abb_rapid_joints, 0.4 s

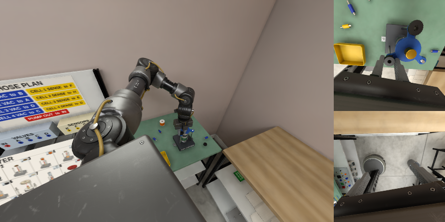R joints -21 130 23 112 -72 32 133, 421 -472 1320, 0 0 -100, 0 -100 0, 110. L joints 97 56 -124 109 -62 -5 -150, 445 409 1029, 0 0 -100, 94 -35 0, 27. Torso joints 929. Head 56 41. Camera 97 70 1634, 42 63 -65, 83 -56 0
T_ROB_R: MoveAbsJ [-21.1,129.7,23.3,111.9,-71.7,32.4,132.8], vmax, fine, tool0;
T_ROB_R: g_MoveTo 110.0;
T_ROB_L: MoveAbsJ [97.0,55.7,-124.0,109.0,-62.2,-5.1,-149.6], vmax, fine, tool0;
T_ROB_L: g_MoveTo 27.1;
Set_torso [929.2];
Set_head [56.1,40.8];

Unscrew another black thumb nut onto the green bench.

T_ROB_R: MoveAbsJ [-21.1,129.8,23.3,111.9,-71.6,32.4,132.9], vmax, fine, tool0;
T_ROB_L: MoveAbsJ [96.3,56.0,-122.6,108.6,-63.2,-4.9,-137.7], vmax, fine, tool0;
T_ROB_L: g_MoveTo 0.4;
